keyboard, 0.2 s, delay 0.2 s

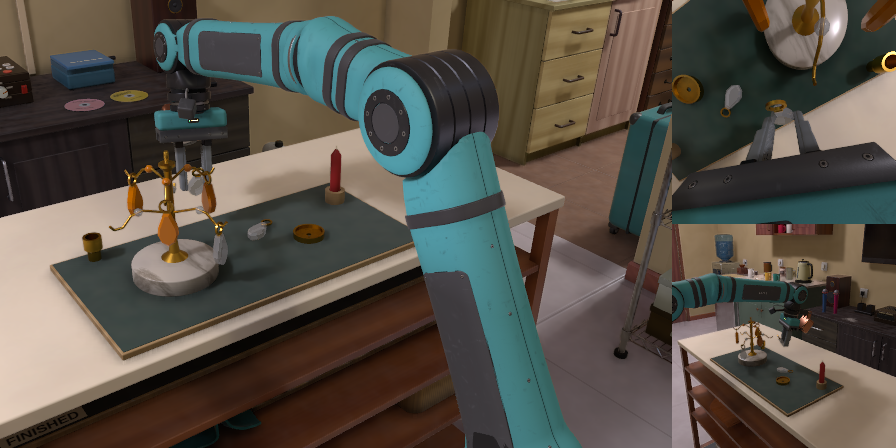R -223 511 1110, 5 98 -21, -93 -3 -36, 28. Camera 615, 1 47 88, 100 -3 0

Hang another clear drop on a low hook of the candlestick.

> a2 f3 s6 k2 e3 l1 x3
